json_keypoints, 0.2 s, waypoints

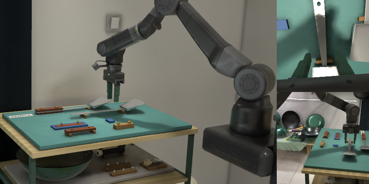R 674 217 92, 0 0 -100, 100 -1 0, 50. Base. Camera -1046 1202 565, 82 -53 -22, -53 -84 5
{"arm": {"points": [674.4, 217.3, 212.4, 639.0, 217.1, 92.5, 708.8, 216.8, 92.3]}, "base": [0.0, 0.0, 0.000]}

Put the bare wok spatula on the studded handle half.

{"arm": {"points": [674.5, 217.7, 189.1, 639.0, 217.5, 69.3, 708.8, 217.1, 68.9]}, "base": [0.0, -0.2, 0.000]}
